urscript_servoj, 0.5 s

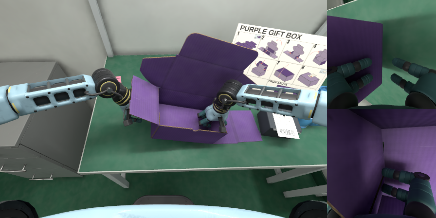R joints 72 47 -104 96 -105 61 141, 450 -200 13, 1 6 -100, -3 100 6, 0, tips 19 -7 109, 19 7 108, -19 7 107, -19 -9 107. L joints 70 46 -92 107 -94 53 148, 435 62 105, 2 -48 -88, -3 88 -48, 36, tips 19 27 112, 19 -25 110, -19 -25 110, -19 27 111. Torso joints 753. Base. Head 0 57. Camera 122 2 640, 54 0 -84, 0 -100 0
servoj([1.2487, 0.8234, -1.8090, 1.6722, -1.8323, 1.0713, 2.4663]) # right
rq_move(255) # right
set_thumb([0.019, -0.007, 0.109]) # right
set_index([0.019, 0.007, 0.108]) # right
set_middle([-0.019, 0.007, 0.107]) # right
set_ring([-0.019, -0.009, 0.107]) # right
servoj([1.2235, 0.8086, -1.6069, 1.8593, -1.6370, 0.9266, 2.5883]) # left
rq_move(173) # left
set_thumb([0.019, 0.027, 0.112]) # left
set_index([0.019, -0.025, 0.110]) # left
set_middle([-0.019, -0.025, 0.110]) # left
set_ring([-0.019, 0.027, 0.111]) # left
set_torso([0.753])
set_base([0.000, 0.000, 0.0000])
set_head([0.0015, 0.9958])

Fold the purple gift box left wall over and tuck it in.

servoj([1.2504, 0.8097, -1.8137, 1.6629, -1.8374, 1.0841, 2.4715]) # right
set_thumb([0.019, -0.003, 0.105]) # right
set_index([0.019, 0.001, 0.104]) # right
set_middle([-0.019, 0.002, 0.104]) # right
set_ring([-0.019, -0.005, 0.104]) # right
servoj([1.2300, 0.7988, -1.6194, 1.8558, -1.6577, 0.9429, 2.6072]) # left
rq_move(165) # left
set_index([0.019, -0.030, 0.113]) # left
set_middle([-0.019, -0.030, 0.112]) # left
set_base([0.000, 0.000, 0.0009])
